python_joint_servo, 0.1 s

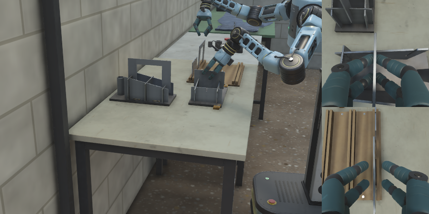R joints 61 48 -32 71 87 -106 21, 550 -323 200, 5 47 -88, 99 -10 0, 21, tips 19 -19 131, 19 19 131, -19 19 131, -19 -19 131. L joints 27 52 -37 129 32 -83 137, 495 205 106, 59 -4 -80, -9 -100 -2, 0, tips 18 6 130, 19 -8 130, -19 -8 129, -19 6 130. Torso joints 699. Base. Camera 452 1984 597, 13 -93 -35, -99 -14 1
right.servo_j([1.063, 0.842, -0.566, 1.232, 1.512, -1.841, 0.374])
right.gripper.move(0.021)
right.move_thumb(0.019, -0.019, 0.131)
right.move_index(0.019, 0.019, 0.131)
right.move_middle(-0.019, 0.019, 0.131)
right.move_ring(-0.019, -0.019, 0.131)
left.servo_j([0.465, 0.902, -0.644, 2.251, 0.565, -1.456, 2.392])
left.gripper.move(0.000)
left.move_thumb(0.018, 0.006, 0.130)
left.move_index(0.019, -0.008, 0.130)
left.move_middle(-0.019, -0.008, 0.129)
left.move_ring(-0.019, 0.006, 0.130)
torso.move(0.699)
base.move(0.000, 0.000, 0.000)

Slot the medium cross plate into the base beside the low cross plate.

right.gripper.move(0.022)
left.servo_j([0.455, 0.901, -0.649, 2.244, 0.554, -1.444, 2.391])
left.move_thumb(0.018, -0.016, 0.116)
left.move_index(0.019, 0.028, 0.103)
left.move_middle(-0.019, 0.022, 0.108)
left.move_ring(-0.019, -0.028, 0.105)
